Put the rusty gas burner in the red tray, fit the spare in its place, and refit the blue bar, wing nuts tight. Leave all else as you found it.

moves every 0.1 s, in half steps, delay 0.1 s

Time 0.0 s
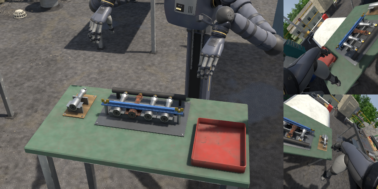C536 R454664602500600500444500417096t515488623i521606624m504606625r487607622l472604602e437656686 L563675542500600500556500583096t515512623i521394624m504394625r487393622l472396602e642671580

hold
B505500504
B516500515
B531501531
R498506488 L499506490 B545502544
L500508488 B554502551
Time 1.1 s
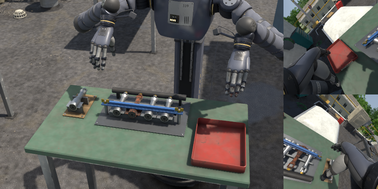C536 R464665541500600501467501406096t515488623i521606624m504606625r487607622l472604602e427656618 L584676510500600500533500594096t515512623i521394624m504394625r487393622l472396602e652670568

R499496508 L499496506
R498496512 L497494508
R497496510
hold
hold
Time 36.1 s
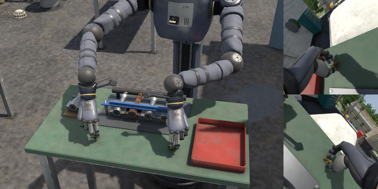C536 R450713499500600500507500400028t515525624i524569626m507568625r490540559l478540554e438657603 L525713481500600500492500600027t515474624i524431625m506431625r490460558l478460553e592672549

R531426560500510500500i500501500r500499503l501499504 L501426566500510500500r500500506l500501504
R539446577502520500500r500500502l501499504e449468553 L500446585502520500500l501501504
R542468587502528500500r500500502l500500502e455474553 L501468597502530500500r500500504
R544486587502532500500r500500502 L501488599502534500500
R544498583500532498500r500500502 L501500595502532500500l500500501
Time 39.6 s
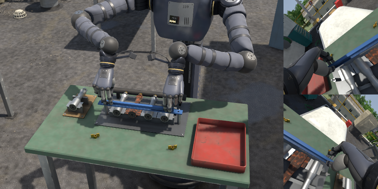C536 R462698519501600500476500403007t515534624i525556626m506556625r490541558l479541553e427650615 L522698505500600500524500597007t515465624i523443625m506443625r490459558l479460553e604673549

R488564439r500501498l500501498 L486564439r499499498l500499499
R493578463 L491578463e487518508
R498576482 L496576482
R499562492r499502499 L499560492r500498499l500499499
R500542498 L500542500
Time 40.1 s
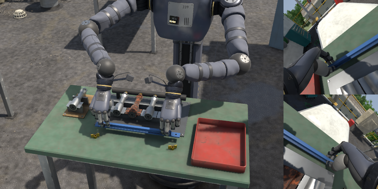C536 R460715506501600500477501403007t515534624i525556626m506556625r490542556l478542551e436658605 L519715492500600500524500597007t515465624i523443625m506443625r490458556l478459551e598676550

R500526502 L500524502
R500510502 L498510502
hold
L500498500
hold
Rt501513496i497492497m500495498 L500498500t501487496i499506498m500506498
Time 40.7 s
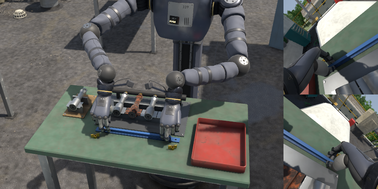C536 R460720506500600500477500403007t515534624i525556626m506556625r490543556l478542551e437661605 L519720492500600500524500597007t515465624i523443625m506443625r490457556l478458551e598679552

Rt500504499i499497499m500498499 Lt500496499i500502499m500502499
Rt500499500i500501500m500501500 L500496500t500501500i500499500m500499500
R500498500t500498500i501502500m500502500 Lt500502500i500498500m500498500
R500492502t500497500i500503500m500504500e497486496 L500492502t500503500i500497500m500497500
R498472502t500496500i500504500m500504500e494480499 L498472502t500504500i500496500m500496500
R495448507t500489500i500514499m500512500r500498504l500498504e487474506 L497448506t500511500i500488500m500488500r500502504l500501504
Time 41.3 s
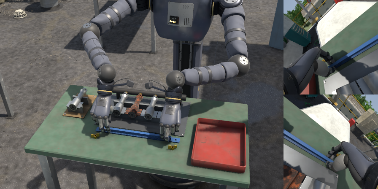C536 R460719506500600500477500403014t515530625i525559626m506559625r490543556l478542551e436659605 L519719492500600500524500597013t514469624i523440625m506440625r490457556l478458551e598678551

R483422521500498500500t500486500i499517499m500516500l500499503 L485424522500502500500t501513500i500485500m500485500l500501503
R469412537500492500500t500490500r500498507l501498506 L473414538500508500500m500488500r500502507l501502505
R458430548500474500500r500500504l501499504 L464430549500526500500i500494500r500501504l500500503
R455458555500456500500t500499500r500500502l500500503 L463458554500542498500t500502500r500500504l500500503
R456480550502448500500r500500502l500500502 L466480547500552498500i500499500r500500502l500500503
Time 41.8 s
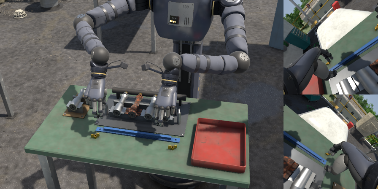C536 R453701515500600500490500401044t515517625i524576625m506576625r490541563l478539557e426651617 L513701501500600499537501593042t515482624i523425625m506425625r490459563l478460556e597673549

R463490541502446500500r500500502 L469490541500554500500r500500502l501500502
R467498539500446500500r500500502 L473498538502554502500r500500502e512494496
R467500539500446500500r500500502l501500501 L473500538502554502500l501500501
R467500539500444500500 L473498536500554500500r500501501
R467500539500444500500 L473500536500552500500l500501501
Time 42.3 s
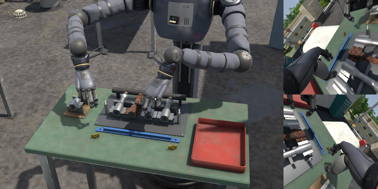C536 R443699526500600500539500408044t515517625i524576625m506576625r490541565l479539559e420653626 L505699512500600500577500564043t515483624i523424625m506424625r490459566l479460559e598671548

R467502539500446500500 L475502536500552500500
R467500539500446500500e499500504 L475500536502554500500
R467500539500444500500e501494496 L473500536502554500500
R467500539500444500500e505496489 L473500538500554502500
R467504541502446500500 L473502538500554502500
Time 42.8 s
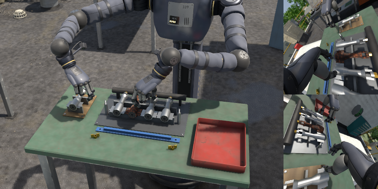C536 R434699537500600500579499438044t515517625i524576625m506576625r490541566l479539559e420653627 L498699522500600500598500520043t515483624i523424625m506424625r490460566l478461560e594671548

R465506541500448500500 L473506538500552500500
R467514539500452500500 L471514538500548500500
R469526537500462500500 L473522538500540500500
R476532530502478502500 L480528531500522500500
R483532521 L487530520
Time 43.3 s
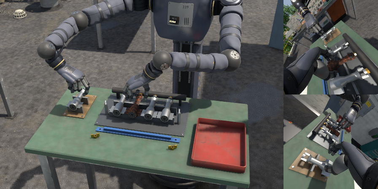C536 R425703547501600500597499475044t515517625i524576625m506576625r490541566l479539559e421655625 L490703532500600500597500477043t515483624i523424625m506424625r490460566l478461560e585672550

R491518509500498502500 L495520509
R498506502 L499508504500500500500
hold
hold
hold
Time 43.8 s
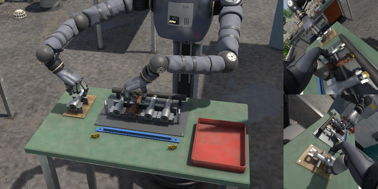C536 R424707549500600500597500477044t515517625i524576625m506576625r490541566l479539559e421656625 L489706534500600500597500476043t515483624i523424625m506424625r490460566l478461560e585673551

R500514500t500506500i500495500m500495500 L500514498t500495500i500505500m500505500
R502528498 L501530496
R502532498i500495500m500495500 L501536496t500495500i500505500m500505500
R502526498t500505500i500495500m500495500 L500528498t500496500i500505500m500505500
R502516500t500505500i500495500m500495500 L500516500t500496500i500505500m500505500
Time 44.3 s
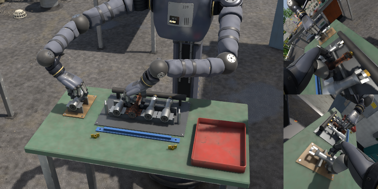C536 R424713549500600500597500477032t515523625i524570625m506570625r490541566l479539559e422658624 L489713533500600500597500476032t515477624i523430625m506430625r490460566l478461560e585676552

Rt500505500i500495500m500495500 Lt500496500i500505500m501500500
Rt500505500i500495500m500499500 Lt500495500i500505500
Rt500500499i500495500 Lt500495500i500505500m500499500
Ri500495500 Lt500495500i500505500
Rt500503499i500499500m500498499 Lt500495499i500503499m500503499
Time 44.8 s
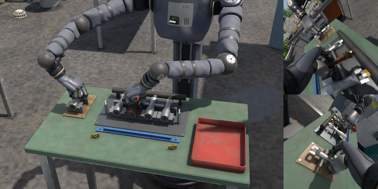C536 R424713549500600500597500477025t515526624i524563626m506568626r490541566l479539559e422659624 L489713533500600500597500476024t515472625i524436626m506430626r490460566l478461560e585676552

Rt501514497i499496498m500493497r500500499l500500499 Lt501485495i499508497m500508497r500499498l500500498
Rt502524493i498491497m499489496r500500497l500500497 Lt502475490i498512495m499513495r500500497l501500497
Rt503530489i498487495m499485494 Lt502473489i498514495m499513495r500500497
R500496500t503528490r500500497 L500498500t502473490i498514495m499513495r500500497l501499497
R500486500r500500497l501501498 L499498492r500500497
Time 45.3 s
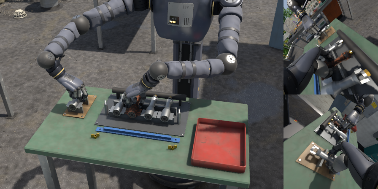C536 R424713549500600500597500477021t515529624i523562625m506567625r490541563l479539557e422659624 L489713533500600500597500477020t515470624i524437625m506432625r490460563l479461556e585676552

R502472500l501501498 L496494484r500500497l500500498
R502456500r500500497l501501498 L496476486r500500497l500500498
R504446501l500500498 L499458492
R516440498r500501497l500500498e492470503 L504436497t503474490r500499497l500499498
R531440492 L516424496
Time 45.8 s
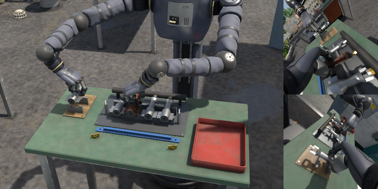C536 R425704548500600500597500477021t515529624i523562625m506567625r490541559l479540554e421656625 L488707530500600500597500477020t515470624i524437625m506432625r490460559l479460553e583674551

R551454487t502527490r500501498l500501498 L547436488e538472483
R566474483 L580458479i498514495r499499499l500499499e569486484
R574490480 L599480474502500500500e583498491
R576496479r500501499l500501499 L607494473
R576498479 L607500473r500498499l500499499
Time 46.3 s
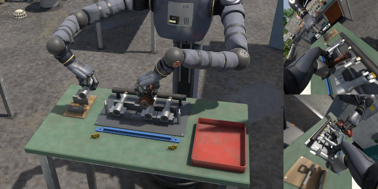C536 R442695543500600500597500477021t515529624i523562625m506567625r490542557l478541551e422652623 L509695525500600500597500477020t515470624i524437625m506432625r490458557l478459552e600669547

R574500480 L605500473
R572498480 L605498473
R574498480 L607500471
R574498480 L605502467
R574498480 L600502462
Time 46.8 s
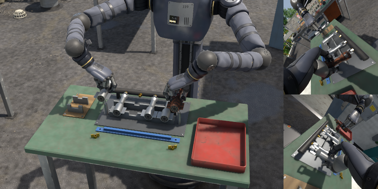C536 R462695538500600500597500477021t515529624i523562625m506567625r490543556l478542551e426654617 L537696517500600500597500477020t515470624i524437625m506432625r490457556l478458551e622670551

R574498480e519498473 L592504447500496500500
R574500480e520496471 L582510432500492500500e531484504
R574500480 L567516418500492498500
R570504480 L558516409500490498500
R560518484 L552516406500490500500
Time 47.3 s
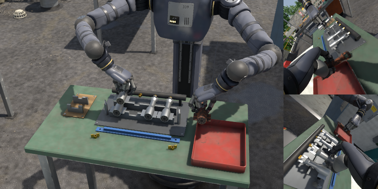C536 R480695533500600500597500477021t515529624i523562625m506567625r490543556l478542551e431654610 L556698500500600500598500481020t515470624i524437625m506432625r490457556l478458551e628668552

R547532488 L550518406500490500500
R525540494 L545524417500490498500
R508540499 L537530430498492498500
R500532502 L523534459498496498500
R498522500 L506532485
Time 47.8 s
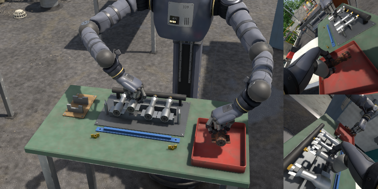C536 R488705530500600500597500477021t515529624i523562625m506567625r490543556l478542551e436659606 L569706478500600501599500490020t515470624i524437625m506432625r490457556l478458551e615661546

L500520498
hold
hold
R500498502
R500500502500502500500
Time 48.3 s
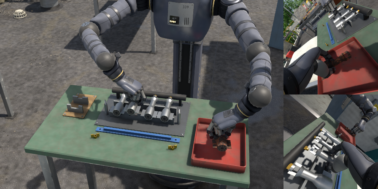C536 R488707530500600500597500477021t515529624i523562625m506567625r490543556l478542551e436660606 L569709477500600500599500490020t515470624i524437625m506432625r490457556l478458551e614662546

hold
hold
R500498500
R500500500 L500502502
R500508502498500502500 L500514502
R503518504496500503500e495500507 L500530500
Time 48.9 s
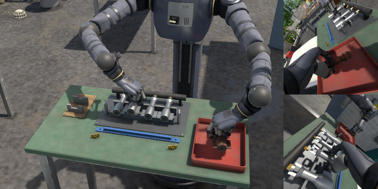C536 R488708530499600500597501476021t515529624i523562625m506567625r490543556l478542551e436660606 L569710478500600500600500490020t515470624i524437625m506432625r490457556l478458551e614663546

R503522504496500503500 L498538500
R500522502 L498536500
R500520500 L500528500
R500516500 L500520502
hold
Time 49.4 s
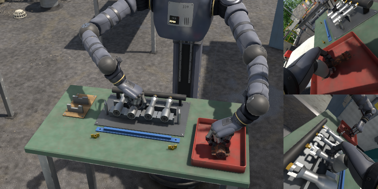C536 R488713530498600498597501476021t515529624i523562625m506567625r490543556l478542551e436662607 L569719477500600500599500490020t515470624i524437625m506432625r490457556l478458551e612665547

R500502502
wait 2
R500500500 Lt502480493i498511496m500509497
Lt501493498i499504499m500503499
L500496500t500501500i500499500m500499500
R500502502 L500492500t500502500i500498500m500498500
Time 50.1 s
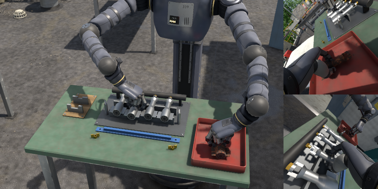C536 R488713530499600498597501476021t515529624i523562625m506567625r490543556l478542551e436662607 L569719478500600500599500490023t515471624i523437625m506431625r490457556l478458551e612665547

R501502504 L500478500t500503500i500497500m500497500
R501502506 L500462500500498500500t500503500i500496500m500496500
R501502508500500502500 L490446503500488500500t500509500i500490500m500493500r500502503l501502503
R503502510t501527490m500487495 L481440507500480500500m500496500r500501503l501503504
R503502510 L473448510500472500500m500499500r500502506l500501504e541498506
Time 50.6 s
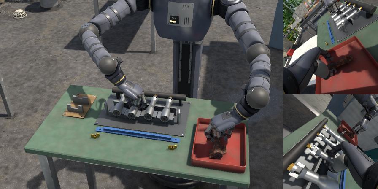C536 R489714532498600498597501476021t515529624i523562625m506567625r490543556l478542551e435662608 L567708478500600500600500498039t515479624i523427625m506424625r490458558l478460553e617664547

R501500506 L469462508500468500500r500501504l500501502
R501500506 L469474510500470502500l500500502
R501500508 L473480510500474502500r500500502
R501500508 L481484507500480500500r500500502l501500502
R501500506 L486490504500488500500r500500502
